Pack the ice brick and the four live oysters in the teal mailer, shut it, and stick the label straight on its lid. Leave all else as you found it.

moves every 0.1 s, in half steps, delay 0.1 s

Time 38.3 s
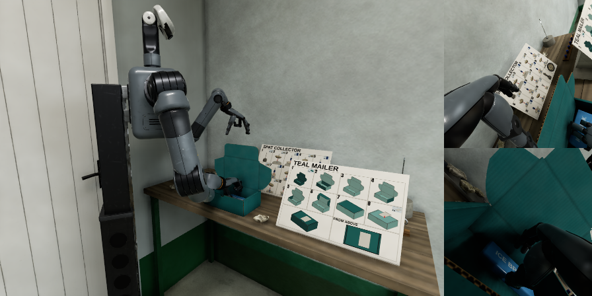C510 R515608537543586528554451568050t517513624i527580625m506580624r487541567e474555421 L521534561499600503403500475096t517513622i529394623m506393625r487459567e438552556

R502414437497500505500 L489584596504546501500t500498500i500501500m500501500r500500499
R515432405510500500500 L486584591506544501500t500492502i500504501m500505500r500500499
R525442389519500498500 L484584587506542501500t500500501r500500501
R527442389523500497500e483440383 L480584588504538501500
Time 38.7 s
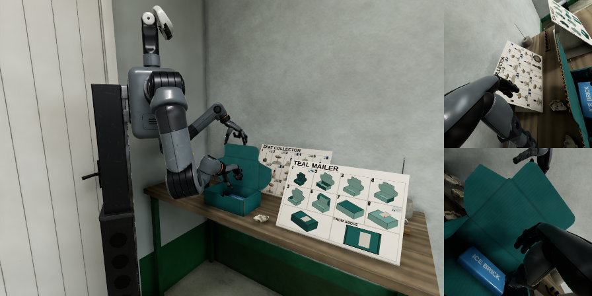C510 R515590524540587527556453568050t517514624i527580625m506580624r487541567e472550404 L519553583499600507401498511095t517508623i529397624m506396625r487460566e423551566

R526440395523500499500 L475586593502536500500t500499500i500503500m500503500
R526440401520498501500 L473586594502534498500t500494502i500503501
R521454427516498502500 L477566573500526498500t500501500i500501500m500502500
R510480465e462482477 L491528533t500498500i500502500m500503500
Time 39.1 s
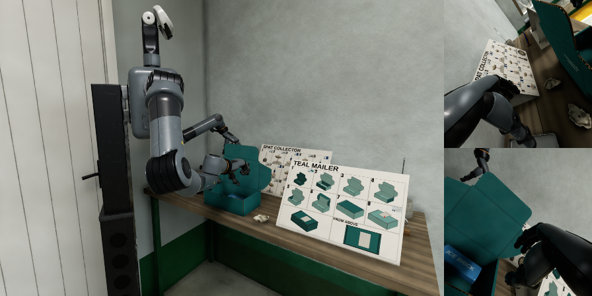C510 R522576500540582542555442560050t517514624i527580625m506580624r487541567e467536380 L514572603500600509408497539088t517505624i528401625m506400625r487460567e417547573

R504498491e458512505 L499504504t500488502i500508501m500508500r500500498
R507490479504500501500e449506501 L494518517502506500500t500500499i500502499m500502500r500501500
R516468446509500504500e435480481 L483552556502520498500t500499500i500500499m500502500r500501500
R520456429511500507500e432466474 L476572581500526498500t500494500i500502500m500504500r500500498
